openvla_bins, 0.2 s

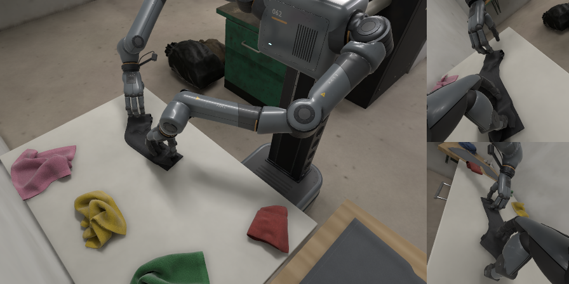R -277 -133 1174, 2 73 68, 11 68 -73, 64, tips 17 6 124, 27 87 125, 6 87 125, -16 87 121. L -162 29 1062, 11 73 68, 80 33 -49, 34, tips 17 -21 124, 26 -72 124, 6 -72 125, -15 -73 121. Base. Camera 953, 0 -67 -74

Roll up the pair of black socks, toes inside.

128 131 123 128 128 128 181 128 126 128 128 129 128 128 130 128 128 129 128 128 128 128 128 128 128 92 128 128 128 128 128 128 128 128 128 128 128 128 128 128 128
